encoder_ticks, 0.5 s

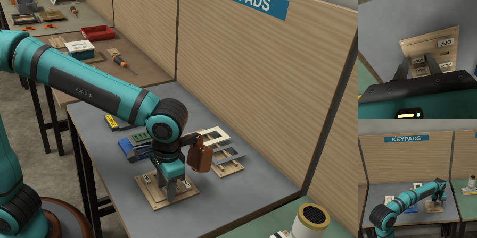R joints 60 -4 112 0 72 -43, 328 -469 29, 0 0 -100, 30 95 0, 45. Camera -109 -909 670, 61 57 -55, 70 -71 4
2735,2000,3320,2048,2871,1558,45

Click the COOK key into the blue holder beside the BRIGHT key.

2735,1999,3321,2050,2869,1552,23
